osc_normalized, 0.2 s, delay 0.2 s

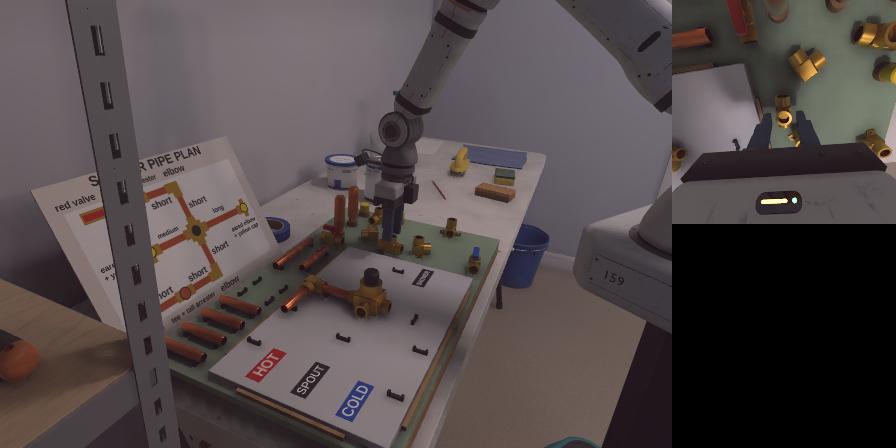R 241 -468 88, 0 0 -100, -88 -47 0, 34. Base. Camera 832 246 509, -49 -77 -40, -85 52 3

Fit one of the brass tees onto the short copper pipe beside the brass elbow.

[0.000, 0.000, -0.047, 0.000, 0.000, 0.000, 0.37, 0.000, 0.000, 0.000]
